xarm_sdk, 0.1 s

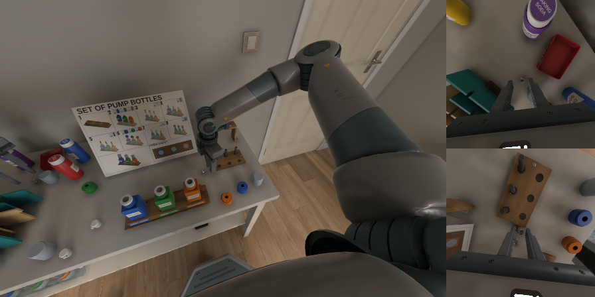R 539 -102 830, 0 0 -100, -97 -25 0, 27. L 716 630 858, 0 0 -100, 81 -59 0, 42. Base. Camera 154 -24 1381, 64 -22 -74, -32 -95 1
right.set_servo_cartesian([538.7, -102.4, 829.6, 180.0, 0.0, -75.7])
right.set_gripper_position(182)
left.set_servo_cartesian([715.9, 630.4, 857.7, -179.9, 0.3, 54.1])
left.set_gripper_position(278)
base.move(0.0, 0.0, 0.0)

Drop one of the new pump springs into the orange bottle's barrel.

right.set_servo_cartesian([538.9, -102.5, 829.7, 180.0, 0.0, -75.7])
right.set_gripper_position(86)
left.set_servo_cartesian([716.1, 630.0, 857.7, -179.9, 0.3, 54.0])
base.move(0.1, 0.0, 0.0)
